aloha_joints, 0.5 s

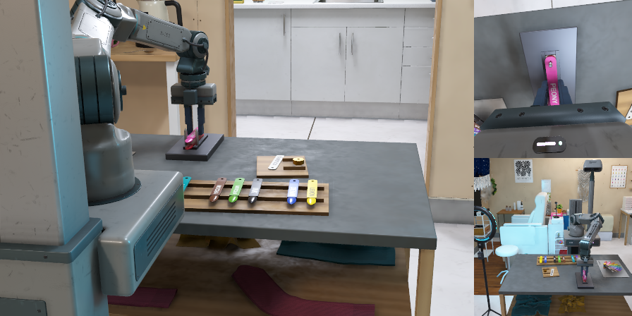R joints -23 75 -58 60 60 71 153, 729 -12 54, 0 0 -100, -2 -100 0, 19. Torso joints 565. Base. Camera -912 -427 508, 94 17 -30, 18 -98 -2
[-0.403, 1.316, -1.013, 1.048, 1.043, 1.247, 2.678, 0.17, 0.565, 0.000, 0.000, 0.000]

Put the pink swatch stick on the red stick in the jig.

[-0.399, 1.335, -1.000, 1.046, 1.050, 1.226, 2.677, 0.09, 0.565, 0.000, 0.000, 0.000]
